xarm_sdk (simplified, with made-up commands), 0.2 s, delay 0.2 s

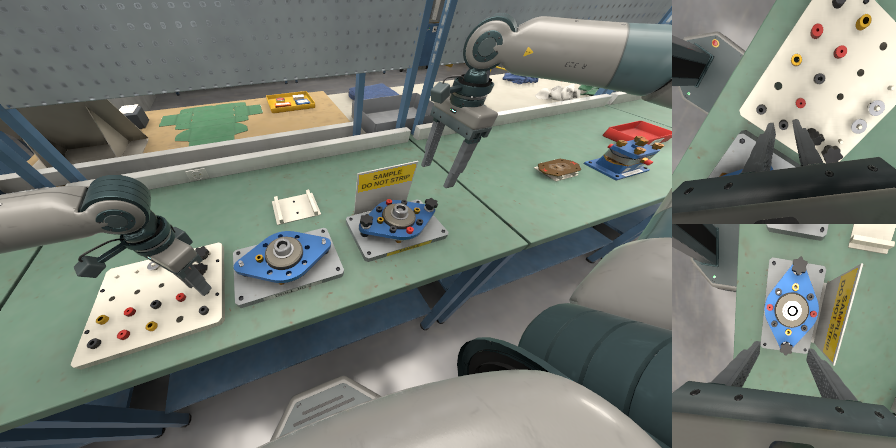R 501 -430 193, 0 0 -100, 100 0 0, 84. L 470 200 38, 0 0 -100, 71 70 0, 32. Base. Camera 130 -27 527, 63 -22 -74, -33 -95 0
right.set_servo_cartesian([500.6, -429.8, 193.3, 179.9, -0.2, 89.9])
right.set_gripper_position(561)
left.set_servo_cartesian([470.0, 200.2, 37.6, -179.9, 0.0, 134.7])
left.set_gripper_position(214)
base.move(0.0, 0.0, 0.0)

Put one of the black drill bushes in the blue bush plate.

right.set_servo_cartesian([500.5, -429.5, 193.5, 179.9, -0.1, 89.9])
left.set_servo_cartesian([470.6, 198.4, 21.3, -179.9, 0.0, 134.6])
